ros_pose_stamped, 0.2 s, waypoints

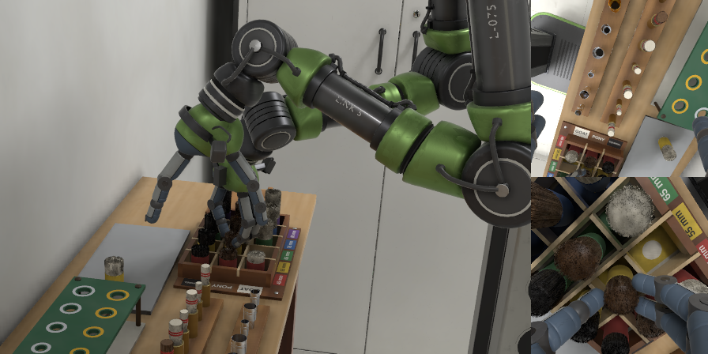R 368 -124 61, 0 0 -100, -81 59 0, 23, tips 0 -21 145, 12 19 146, -12 20 146. L 360 161 223, 0 0 -100, 96 26 0, 126, tips 0 75 145, 12 -74 147, -12 -74 147. Base. Camera 160 1187 675, 11 -93 -36, -99 -14 5
right_pose: {position: {x: 0.3685, y: -0.1243, z: 0.0612}, orientation: {x: 0.454, y: -0.891, z: 0.000, w: 0.000}}
right_gripper: {position: 0.0233}
right_thumb: {thumb_x: 0.0000, thumb_y: -0.0209, thumb_z: 0.1454}
right_index: {index_x: 0.0115, index_y: 0.0194, index_z: 0.1465}
right_middle: {middle_x: -0.0115, middle_y: 0.0196, middle_z: 0.1464}
left_pose: {position: {x: 0.3599, y: 0.1613, z: 0.2226}, orientation: {x: -0.607, y: -0.795, z: 0.001, w: 0.002}}
left_gripper: {position: 0.1261}
left_thumb: {thumb_x: 0.0000, thumb_y: 0.0752, thumb_z: 0.1454}
left_index: {index_x: 0.0115, index_y: -0.0741, index_z: 0.1465}
left_middle: {middle_x: -0.0115, middle_y: -0.0741, middle_z: 0.1465}
base: {forward: 0.0000, left: 0.0000, turn_left: 0.000}

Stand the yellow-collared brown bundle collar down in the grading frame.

right_pose: {position: {x: 0.3679, y: -0.1244, z: 0.0600}, orientation: {x: 0.454, y: -0.891, z: 0.000, w: 0.001}}
right_gripper: {position: 0.0281}
right_thumb: {thumb_x: 0.0000, thumb_y: -0.0232, thumb_z: 0.1447}
right_index: {index_x: 0.0115, index_y: 0.0230, index_z: 0.1459}
right_middle: {middle_x: -0.0115, middle_y: 0.0232, middle_z: 0.1464}
left_pose: {position: {x: 0.3602, y: 0.1614, z: 0.2226}, orientation: {x: -0.607, y: -0.795, z: 0.001, w: 0.002}}
